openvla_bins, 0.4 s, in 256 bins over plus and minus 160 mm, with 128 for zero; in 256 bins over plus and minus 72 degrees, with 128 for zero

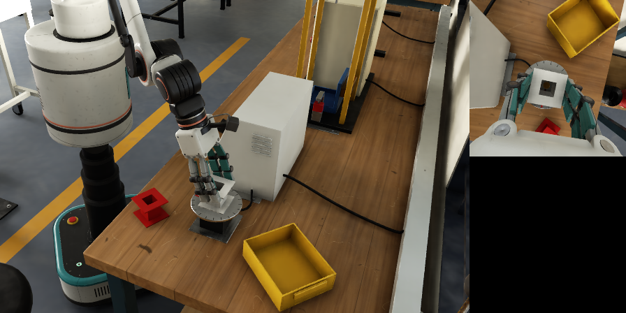R -42 63 997, 28 84 46, -40 54 -74, 63. Camera 1619, 4 -80 -60

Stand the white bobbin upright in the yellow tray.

132 125 121 128 132 131 129
